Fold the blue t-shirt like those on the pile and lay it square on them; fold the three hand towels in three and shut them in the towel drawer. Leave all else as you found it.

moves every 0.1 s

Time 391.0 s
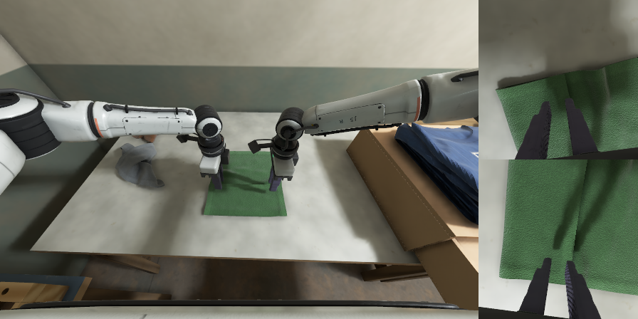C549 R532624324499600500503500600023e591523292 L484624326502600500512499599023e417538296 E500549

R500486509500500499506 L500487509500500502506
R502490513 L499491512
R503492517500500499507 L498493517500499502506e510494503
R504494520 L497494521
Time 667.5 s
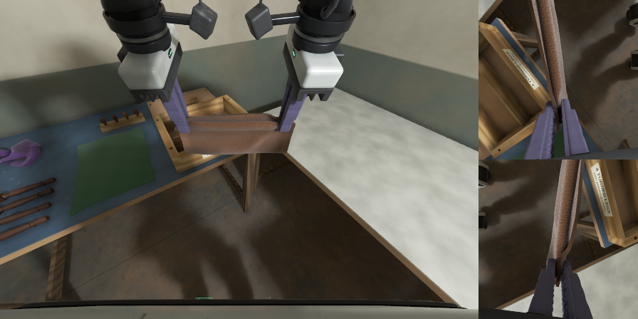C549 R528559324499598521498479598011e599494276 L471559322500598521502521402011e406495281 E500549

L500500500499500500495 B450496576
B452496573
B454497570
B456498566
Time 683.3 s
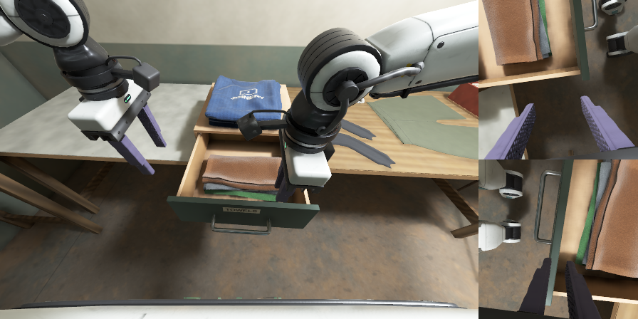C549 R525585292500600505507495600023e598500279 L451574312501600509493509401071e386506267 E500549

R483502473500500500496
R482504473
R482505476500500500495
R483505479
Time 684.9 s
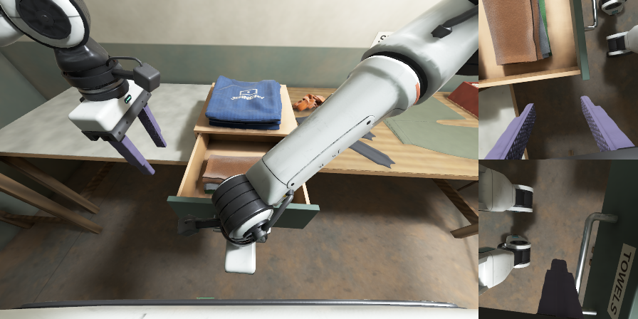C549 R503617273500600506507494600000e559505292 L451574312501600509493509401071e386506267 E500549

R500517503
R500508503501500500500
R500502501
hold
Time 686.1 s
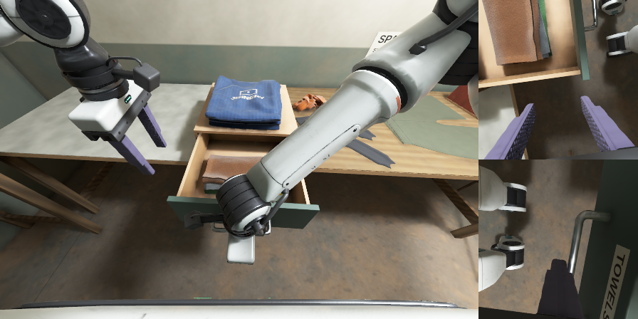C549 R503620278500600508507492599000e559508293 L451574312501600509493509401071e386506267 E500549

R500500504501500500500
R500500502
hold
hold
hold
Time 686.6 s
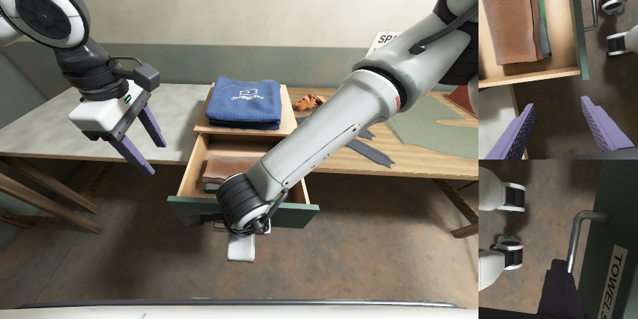C549 R503620278500600509507491599000e559508293 L451574312501600509493509401071e386506267 E500549

R501500506
R501500511501500500500
R501500518502500500500e503497499
R501500522
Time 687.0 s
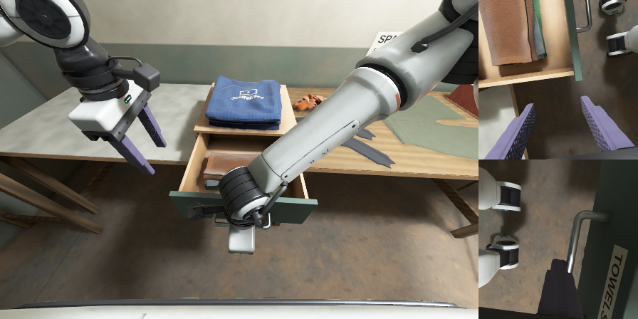C549 R504620283500600510506490599000e561508294 L451574312501600509493509401071e386506267 E500549

R502500524502501500500
R502500524503500500500
R502500525503500499500
R501500525
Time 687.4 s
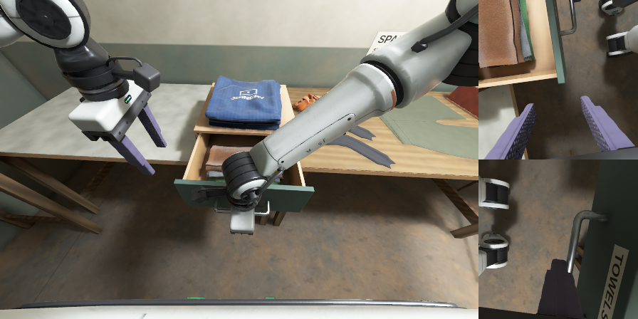C549 R504620293501599512506488599000e563508294 L451574312501600509493509401071e386506267 E500549

R501500524503500500500
R501500524
R501499524503500500500
R501499524
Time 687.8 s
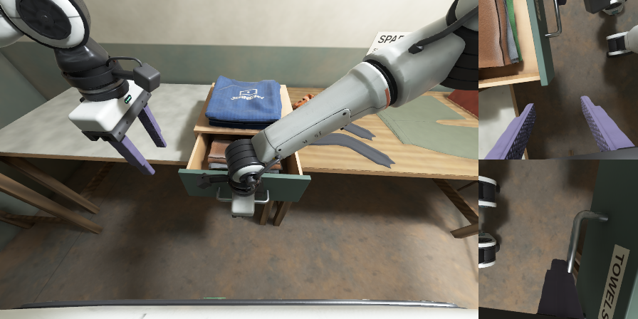C549 R505620302501599515506485599000e565509294 L451574312501600509493509401071e386506267 E500549

R501499524502500500500
R501499524503501500500
R501499524503501500500e500500500
R501499523503500500500
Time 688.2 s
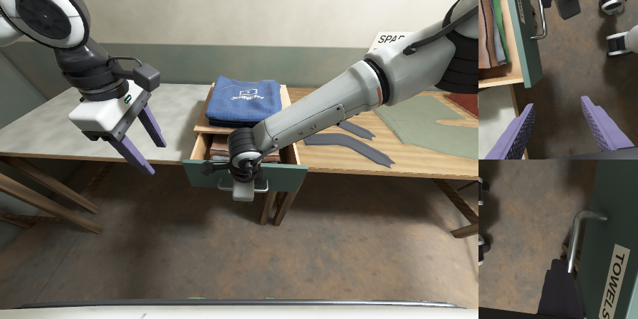C549 R506620313502598518507482598000e566511295 L451574312501600509493509401071e386506267 E500549

R501499523
R501499523502500501500
R501499524503500500500
R501499524503500500500
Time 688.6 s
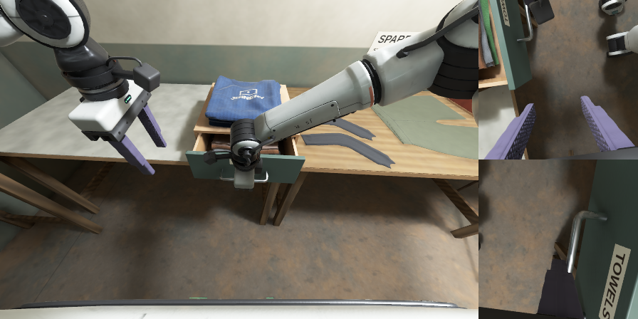C549 R506620322502598521506479598000e567512295 L451574312501600509493509401071e386506267 E500549

R501499523503500500500
R501499523503500500500
R501499523503500500500
R501499522
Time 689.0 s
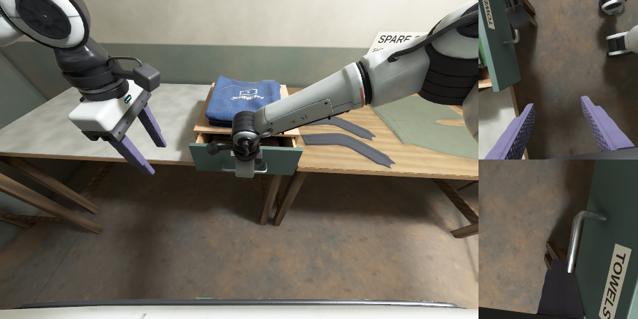C549 R507621332502597524506476597000e566515296 L451574312501600509493509401071e386506267 E500549

R500499518502500500500
R500499513
hold
R499499502501500501500
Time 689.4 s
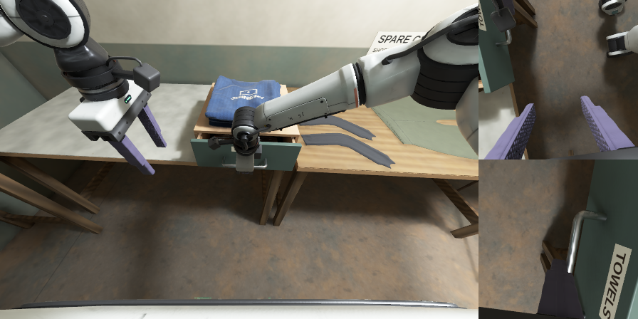C549 R508621336502597525506475597000e566516296 L451574312501600509493509401071e386506267 E500549

hold
hold
R499499503
R499499505501500500500
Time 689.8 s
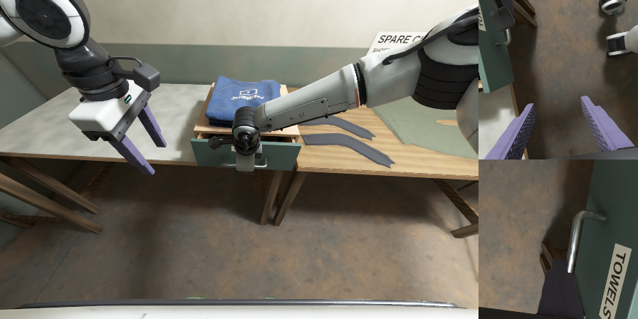C549 R507621337502597525507475597000e566517296 L451574312501600509493509401071e386506267 E500549

R500499508
R500499510501500500500e497500500
R500499511e497500500
R500499510501500500500
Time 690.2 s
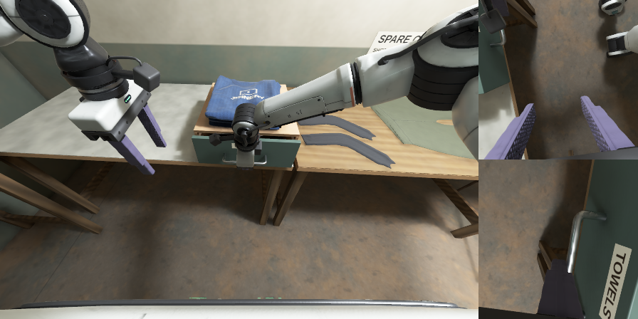C549 R508620341502597526507474596000e565517297 L451574312501600509493509401071e386506267 E500549

R500499508
R499499506
R499499504
R499499502501500501500
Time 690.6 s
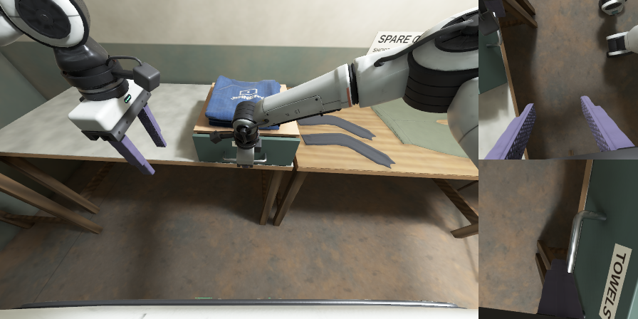C549 R508620343502596526507474596000e565518297 L451574312501600509493509401071e386506267 E500549

hold
R499499500501500500500
hold
hold
R499499501
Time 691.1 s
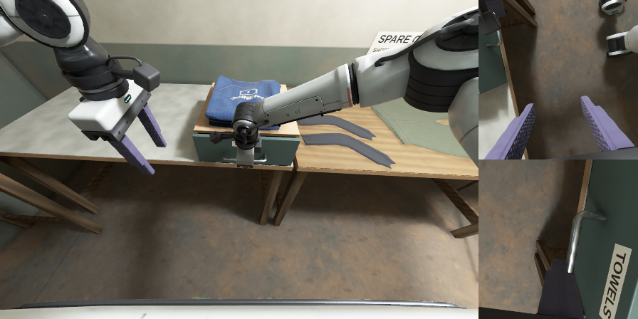C549 R508620343502596527507473596000e565518297 L451574312501600509493509401071e386506267 E500549

R499499502
R499499504
R499499505
R499499505
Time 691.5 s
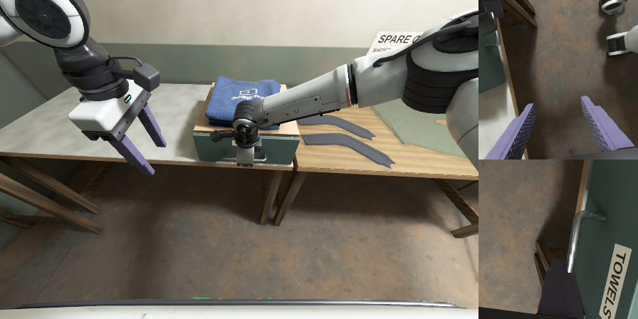C549 R508620345502596527507473596000e565518297 L451574312501600509493509401071e386506267 E500549

R499499505
R499499505
R499499505
R499499504
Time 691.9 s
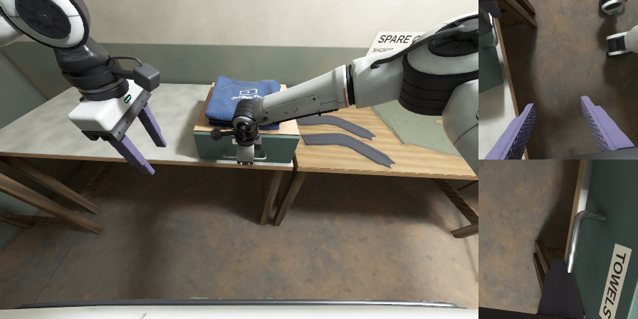C549 R508620347502596527507473596000e565519297 L451574312501600509493509401071e386506267 E500549

R499499503
R499499503
hold
hold
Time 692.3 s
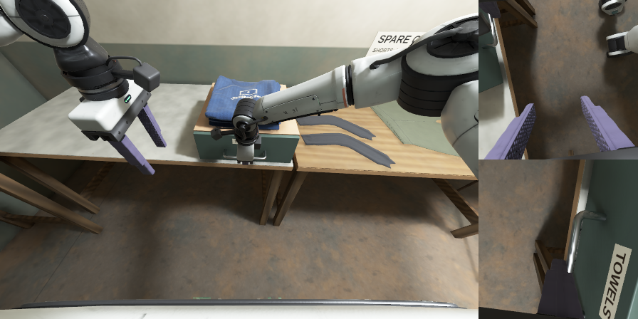C549 R508620347502596527506473596000e564520297 L451574312501600509493509401071e386506267 E500549

R500497494500500501500
R500493484499500501510
R503489473497500500508
R507485468496500500516
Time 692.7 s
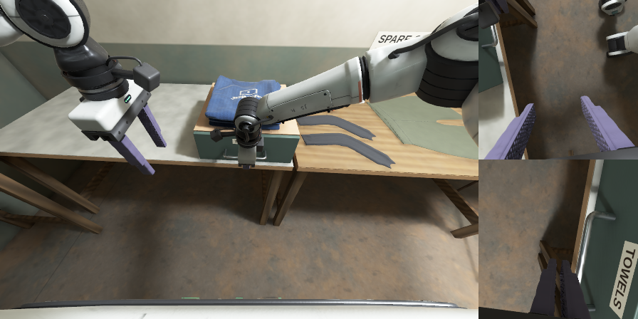C549 R509616339502597524506476597010e567516296 L451574312501600509493509401071e386506267 E500549

R512481470496500500500
R516477474497500500516
R521474476497500500500e524478487
R523472477496500500529e527478484
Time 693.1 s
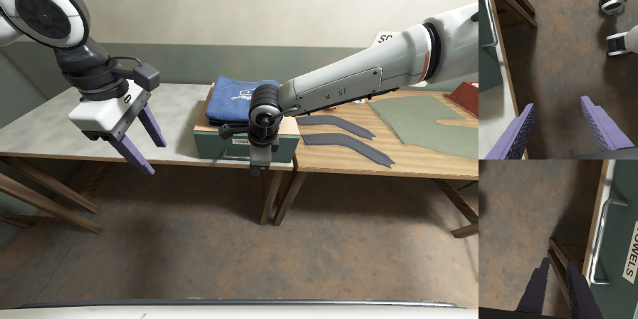C549 R517606328501598521506479598035e577506291 L451574312501600509493509401071e386506267 E500549

R525471478496500500500
R526472479496500500508
R526474479496500500500
R526476479496500499508
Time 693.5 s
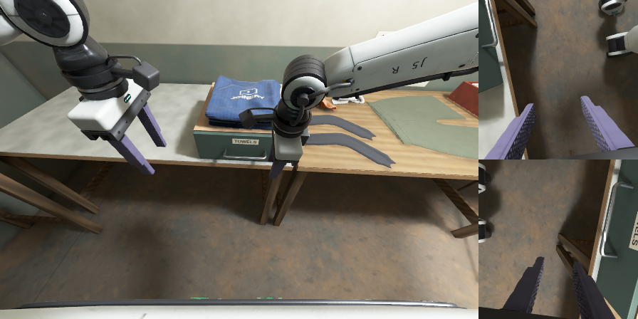C549 R528593318500599516506484598052e591499283 L451574312501600509493509401071e386506267 E500549

R526477480497500499500
R527477481497500500507
R528478481497501500500
R529479481497501499507
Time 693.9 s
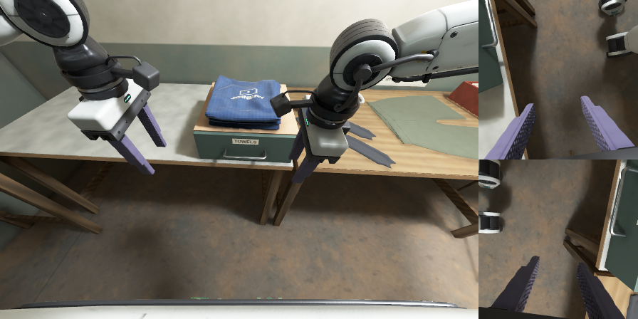C549 R540583310500599513507487599066e605497272 L451574312501600509493509401071e386506267 E500549

R530479482497500499500e526498474
R530480483497500500504e526501473
R525485487497500500500e521503478
R518490491
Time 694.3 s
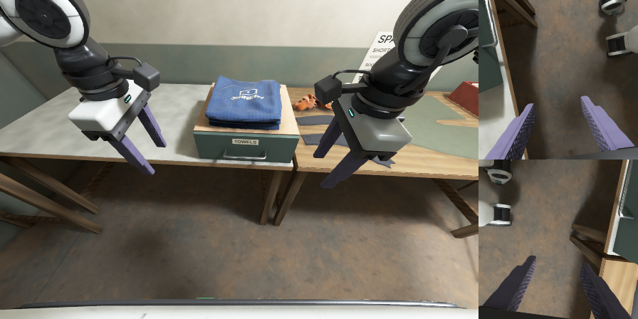C549 R552575303499600510507491599070e616498261 L451574312501600509493509401071e386506267 E500549

R510494496
R503498499499500499500
hold
hold
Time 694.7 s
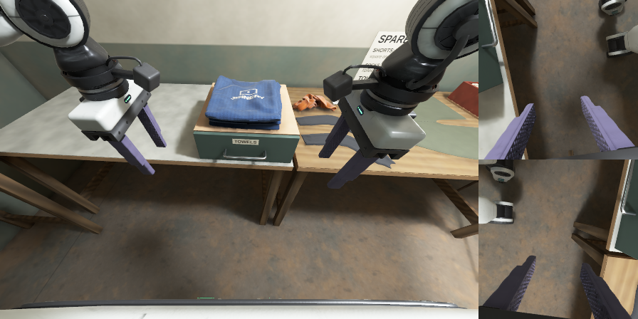C549 R553574302500600509507491599070e618498259 L451574312501600509493509401071e386506267 E500549

hold
hold
hold
hold
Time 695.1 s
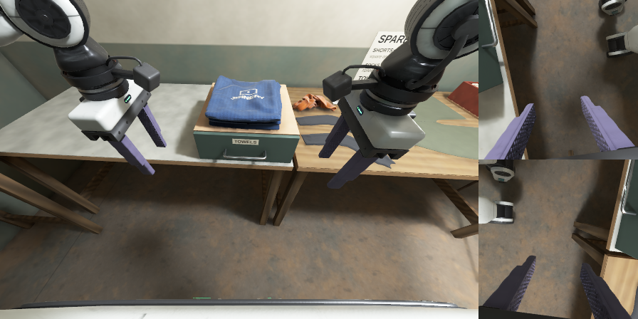C549 R553574302500600508507492599070e618498259 L451574312501600509493509401071e386506267 E500549

hold
hold
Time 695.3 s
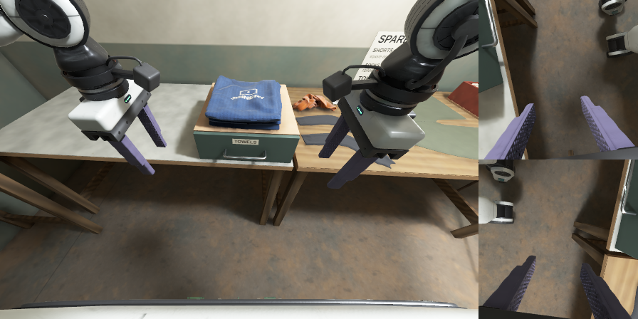C549 R553574302500600508507492599070e618498259 L451574312501600509493509401071e386506267 E500549

hold
hold
hold
hold
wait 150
done
